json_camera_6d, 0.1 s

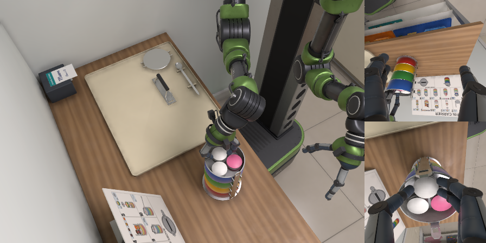R 115 97 1059, 6 53 85, 92 -36 16, 41, tips 0 -29 145, 12 29 147, -12 29 147. L 403 147 995, -38 56 74, 19 83 -53, 126, tips 0 75 145, 12 -74 147, -12 -74 147. Base. Camera 1139, -4 -53 -85
{"right": {"position": [0.115, 0.097, 1.059], "rotation": [-0.390, -0.768, 0.508, 0.919, -0.359, 0.162], "gripper": 0.041, "thumb": [0.000, -0.029, 0.145], "index": [0.012, 0.029, 0.147], "middle": [-0.012, 0.029, 0.147]}, "left": {"position": [0.403, 0.147, 0.995], "rotation": [0.906, 0.057, 0.419, 0.192, 0.827, -0.528], "gripper": 0.126, "thumb": [0.000, 0.075, 0.145], "index": [0.012, -0.074, 0.147], "middle": [-0.012, -0.074, 0.147]}, "base": [0.000, 0.000, 0.000]}

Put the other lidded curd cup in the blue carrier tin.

{"right": {"position": [0.115, 0.097, 1.059], "rotation": [-0.389, -0.768, 0.508, 0.919, -0.359, 0.161], "gripper": 0.043, "thumb": [0.000, -0.031, 0.145], "index": [0.012, 0.031, 0.147], "middle": [-0.012, 0.030, 0.146]}, "left": {"position": [0.403, 0.147, 0.994], "rotation": [0.906, 0.058, 0.419, 0.192, 0.826, -0.530], "gripper": 0.126, "thumb": [0.000, 0.075, 0.145], "index": [0.012, -0.074, 0.147], "middle": [-0.012, -0.074, 0.147]}, "base": [0.000, 0.000, 0.000]}
